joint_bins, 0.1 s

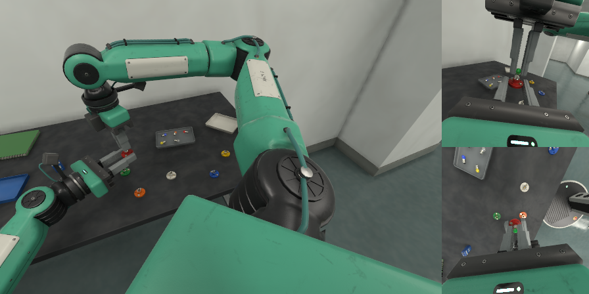R joints 108 69 -97 118 100 -98 -23, 478 -359 172, -2 -3 -100, -95 31 1, 9. L joints 60 -5 -75 75 136 -34 102, 478 -357 135, -29 -96 1, -96 29 1, 30. Torso joints 586. Camera 86 -80 533, 28 -68 -67, -93 -37 0

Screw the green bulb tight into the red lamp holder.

127 129 129 129 127 129 169 15 128 128 128 128 128 128 128 48 128
